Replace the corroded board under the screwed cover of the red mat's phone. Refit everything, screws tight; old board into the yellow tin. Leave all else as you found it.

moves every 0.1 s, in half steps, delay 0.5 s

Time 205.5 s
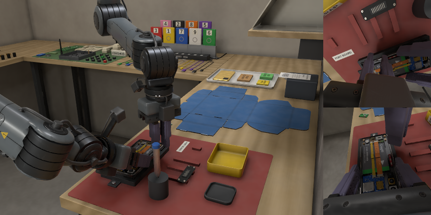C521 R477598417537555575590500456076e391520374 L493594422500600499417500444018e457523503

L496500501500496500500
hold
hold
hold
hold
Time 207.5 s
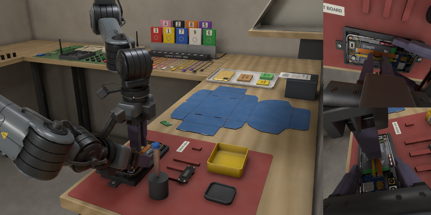C521 R477598417537555575590500456076e391520374 L481596423500600500455500410018e452522507

hold
hold
L501500501501498499482
hold
L501500501500500500500
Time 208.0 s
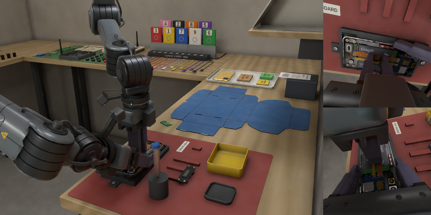C521 R477598417537555575590500456076e391520374 L480599423500600500455500410018e451522506

hold
hold
hold
L499498501
L499494501
L499490501
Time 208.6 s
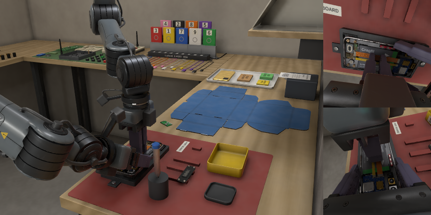C521 R477598417537555575590500456075e391520374 L481599423500600500456500410012e452523506

L500490503
L501492501
L501492501
L501494501
L501496501
hold
L500500500
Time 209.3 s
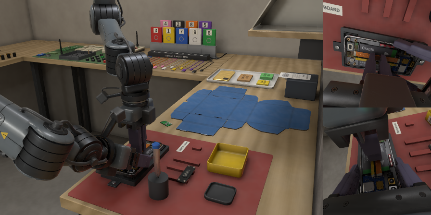C521 R477598417537555575590500456075e391520374 L481597423500600500456500410011e452522507

hold
hold
L508482500
L521466496
L558474487
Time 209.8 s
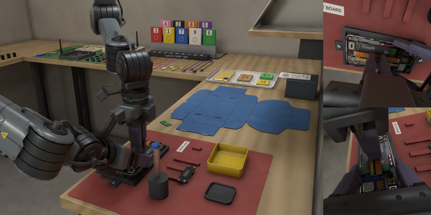C521 R477598417537555575590500456075e391520374 L481596423500600500456500410011e452522507

L591494477
L602510475
L595522479499500499500
L557538489
L517548497
L501538501
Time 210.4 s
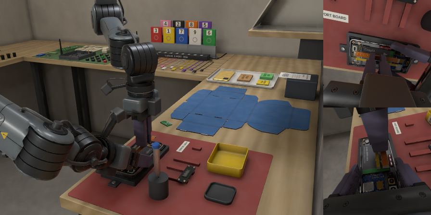C521 R477598417537555575590500456075e391520374 L484592422500600500456500410011e454523505

L501522504
L501508501
hold
hold
R501500501500500500500 L501500501
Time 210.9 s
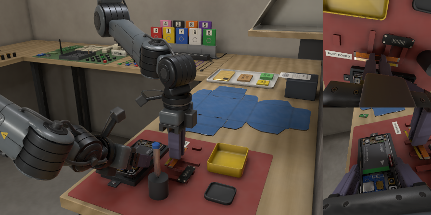C521 R477598417537555575590500456076e391520374 L505599417500600499455499411011e459522492

hold
hold
hold
hold
hold
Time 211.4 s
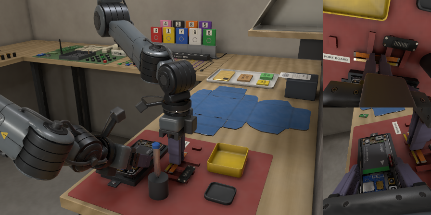C521 R477598417537555575590500456076e391520374 L505602417500600499455499411011e460522491

R501500501500500500514 L500502500500500500510
L500500500500500500507
hold
hold
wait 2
R499500499499500501500 L499494501
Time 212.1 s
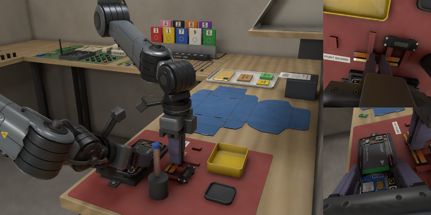C521 R478598417537556574590500456076e391520374 L505602417500600499455499411011e460522491

R499500499497500503500 L500480503
R497500500497500503500 L497470506496510499500
L490468513490528496500
L483476517484546496500
L482488518479560493500
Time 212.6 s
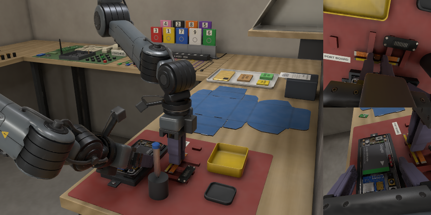C521 R478598417537555575590500456090e391520374 L505601417500600499455499411018e460522492

L480494517476566493500
L477496520476568493500
R504500507 L476496521475568492500
R510500518 L476496521475568492500
R516500530 L475496523476568490500e477496508
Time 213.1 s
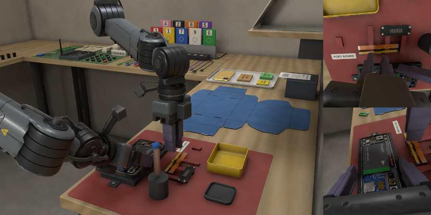C521 R477598417536557574590501456090e390520374 L503594420502599490433493426018e455523499

R520500534 L473496521476566490500e496498507
R518500535 L473498524477564494500e508500506
R514500531 L473498521479560496500e524504507
R510502518 L480498517483550494500e527504510
L486498511487534496500
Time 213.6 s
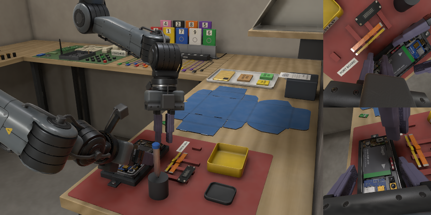C521 R479598420536557574590501456090e391520375 L496592425495594467402490484018e441521506

R500500500 L492498506493520499500
hold
hold
hold
hold
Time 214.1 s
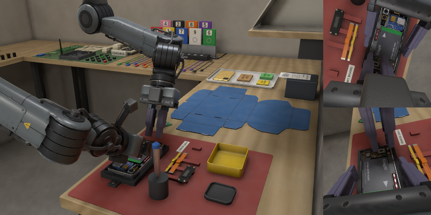C521 R483598427536557574590501456090e394521379 L490592431480587456408499539018e444521509

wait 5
L499502499
hold
L499500499
hold
hold
R499500501500500500460
R499500501500500500460
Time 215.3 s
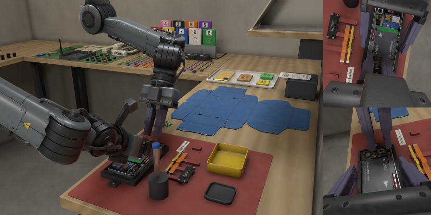C521 R483598427536557574590501456090e394521379 L489592432478587455410500544018e446522510

R500500500500500500460
hold
R500500500500500500460
R500500500500502500490
R500500500500500500490
R500500500500500500490
R500502500
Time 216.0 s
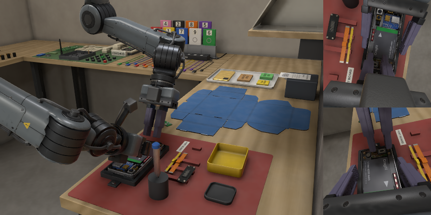C521 R483598427536557574590501456077e393521379 L489592431478587455410500544018e445522510

R500508500
R500514500
R500520500
R500526500
R500528500
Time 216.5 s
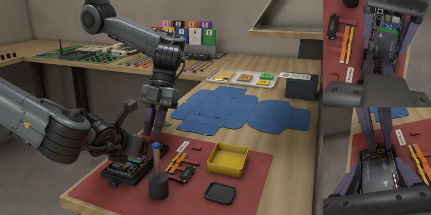C521 R483598427536557574590501456075e393521380 L489592431478587455410500544018e445522510

hold
hold
L503516503500500500503
L503532503
L501530504
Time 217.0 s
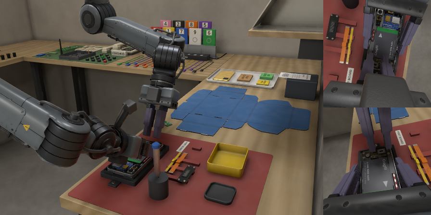C521 R483598427537555575590500456076e394521379 L489592431478587455410500544018e445521510

L501518501
L501508501
L501502501
hold
hold
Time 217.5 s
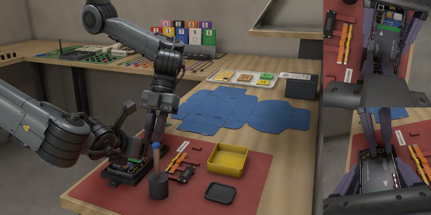C521 R483598427537555575590500456076e394521379 L489596431478587455410500544018e446522511

hold
hold
L501500501500502500494
hold
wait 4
L500498503500498500494
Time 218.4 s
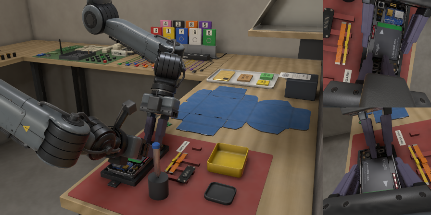C521 R483598427537555575590500456076e394521379 L489598431477586455411500545021e447522511

L500496503
L500492503
L500488503
L501488501
L500490500
L501494501
hold
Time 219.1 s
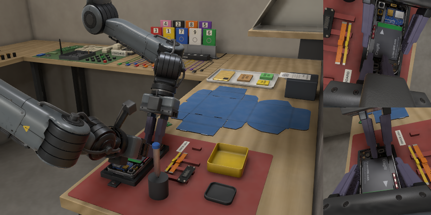C521 R483598427537555575590500456076e394521379 L489598431478586455410500544019e447522511

L501498501
hold
hold
hold
hold
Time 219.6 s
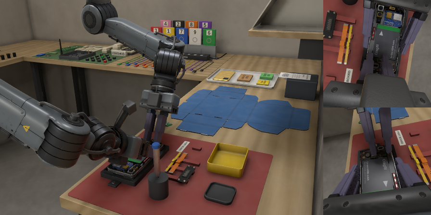C521 R483598427537555575590500456076e394521379 L489595431478586455410500544019e447522511

L500500503
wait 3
L506494511
L513488524
L524492547497502500500
L530500564494502503500
L530514564e533496544
L524530550497500503500
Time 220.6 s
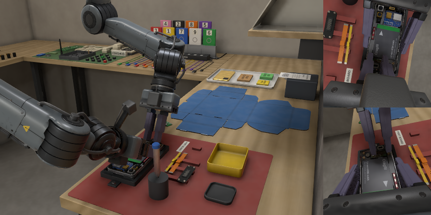C521 R483598427537555575590500456076e394521379 L489595431478586455410500544019e447522511

L514534528
L504532510
L500524500
L500514500
hold
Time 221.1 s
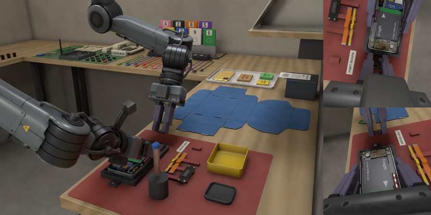C521 R483598427537555575590500456076e394521379 L495595444476585453411500545019e451521518

hold
hold
L500500503500500500510
L500500503500500500507
hold
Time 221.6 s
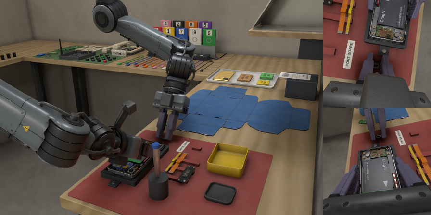C521 R483598427537555575590500456076e394521379 L497602447476584452411500545019e454521520

L501500501
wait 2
L501492501
L501476501
L493464493507500496500
L479460479521500490500
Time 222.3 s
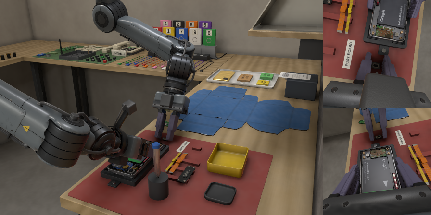C521 R483598427537555575590500456076e394521379 L497602447476584452411500545026e454521520

L466470463534500483500
L460486452542500477500
L462494456540500480500
L473496470528500486500
L486498489517500492500
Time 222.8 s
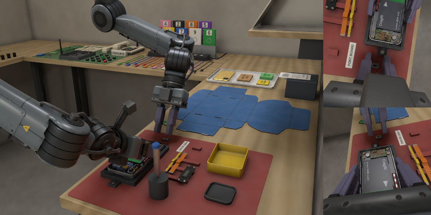C521 R483598427537555575590500456076e394521379 L496597447477586454411500545026e453521520

L494500497
hold
hold
hold
hold
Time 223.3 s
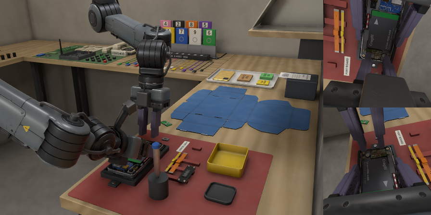C521 R483598427537555575590500456076e394521379 L486593436493599486411500545026e450521517

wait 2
L500510500500500500494
L500522500
L503524503
L503522503500498500494
L500518503500498500494
L501512501
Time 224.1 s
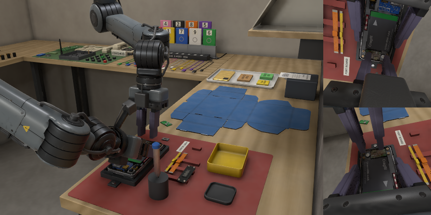C521 R483598427537555575590500456076e394521379 L486593435494599487411500545026e451521517

L501506501
hold
hold
L500502503500500500486
hold
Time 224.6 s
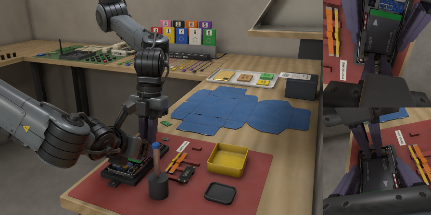C521 R483598427537555575590500456076e394521379 L486599435494599487410500544014e456521519

hold
hold
L500502503
L500498503
L500494503
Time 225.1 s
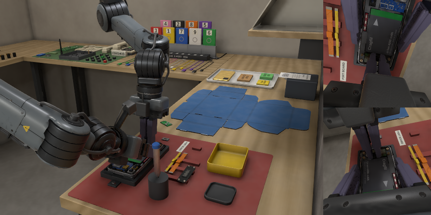C521 R483598427537555575590500456076e394521379 L486599435494599487410500544008e456521519

L500490503
L500486503
L500484503
L500492500
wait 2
L500500503
hold
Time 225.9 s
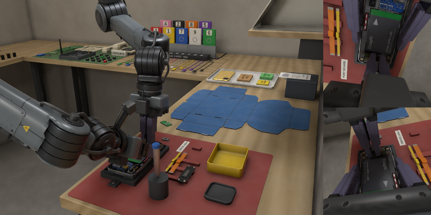C521 R483598427537555575590500456076e394521379 L486597435494599487410500544008e455521519

R499518501494500503514 L506496500
R499504501 L517486497
R499498501 L542484489
R500498500497500503500 L569490479503500500500
L595496473
L606496470503500500500
R499492499 L607498472
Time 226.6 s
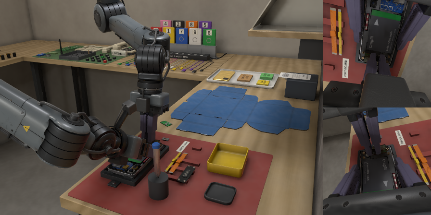C521 R483598427537555575590500456076e394521379 L487596435494599487410500544008e454521518

R496476493 L606498470501500499500
R492466480 L605498472503500497500
R482464465 L598496473
R470468442 L579498477503500500500
R459476422 L552500484
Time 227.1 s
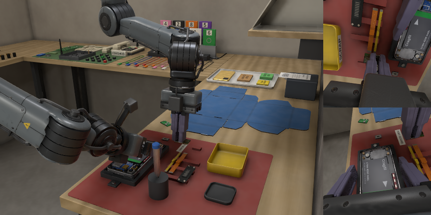C521 R483598427536557574590500456090e393521380 L510593429493599489410499544008e462523502

R453480408 L530500490
R451482405 L510500499
R452482404
R452482404
R453482408
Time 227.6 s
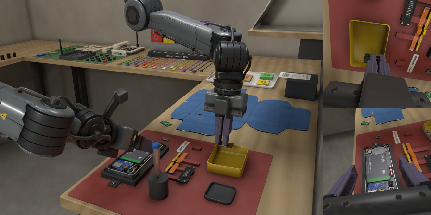C521 R478589417536557573590500455090e386520375 L535593422494599492410498544008e484517489

R458482415e476464442
R466486432e479458436
R477490449e487464448
R487496473e493476467
L501500501
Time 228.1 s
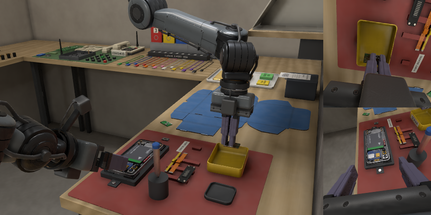C521 R464583390536557573590500455090e377513361 L538593421494599492410498544008e487515487

hold
hold
hold
hold
R500500500
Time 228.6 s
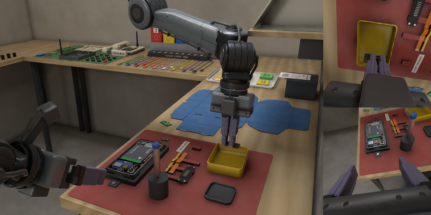C521 R457580376536557574590501456090e373504347 L538593421494599492410498544008e487515487

L499502499
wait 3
L500512500
L497526500
L497532500
L497534500
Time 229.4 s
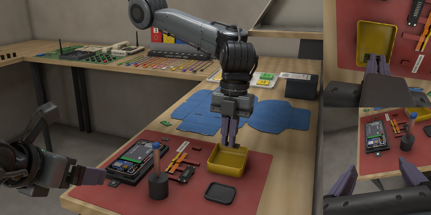C521 R457580376536557574590501456090e373504347 L538593421494599492410498544008e487515487

L499528501
L499518501
L500508500
hold
hold
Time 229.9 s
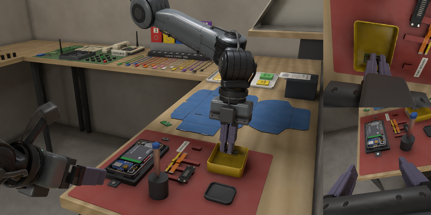C521 R457580376536557574590501456090e373504347 L537598421494599492410498544008e489515488

hold
L500500500500500500510
L500500500500500500507
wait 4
L500490500
L499472501
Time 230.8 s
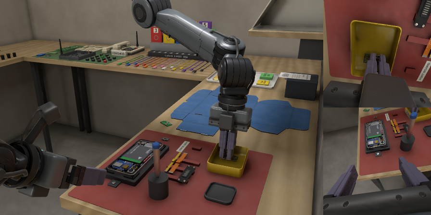C521 R457580376536557574590501456090e373504347 L537602421494599492410498544008e490514488

L493464510500486500500
L483470525499462499500
L473482541499442499500
L467494552499430499500
L465498555499426499500
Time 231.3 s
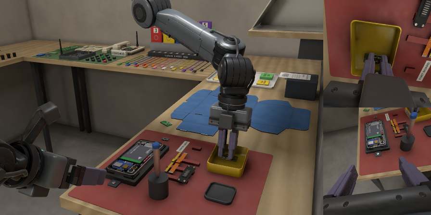C521 R457580376536557574590501456090e373504347 L537602421494599492410498544015e490514488

L463500557497424500500
L466502557497424500500
L466502557499424499500
L466500557499424499500
L465500558499424499500
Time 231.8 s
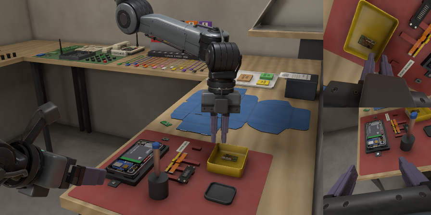C521 R457580376536557574590501456090e373504347 L532594429499599489400500506015e474521496

L465502558499424499500
L465502558500424497500
L465500558501426499500
L465500558501426499500
L463502559501424499500
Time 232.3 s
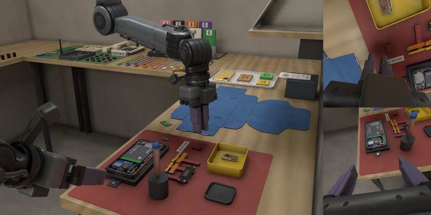C521 R457580376536557574590501456090e373504347 L522594445508599489422500437015e454522511

L465502561501424496500
L465500558501426496500
L467500555501432499500
L473500544500444500500
L482500530501460499500
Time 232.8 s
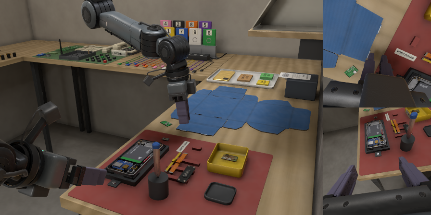C521 R457580376536557574590501456090e373504347 L512594461515599498485500401015e443518526

L489500517501478499500
hold
hold
L500500500500500500500
hold
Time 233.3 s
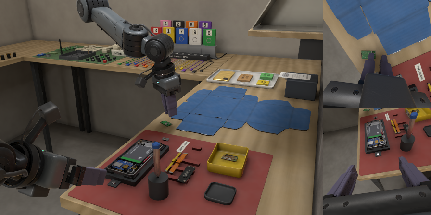C521 R457580376536557574590501456090e373504347 L503594476515599508545500411015e436514533

hold
hold
hold
L500516497499498501500
L500530494496498501500
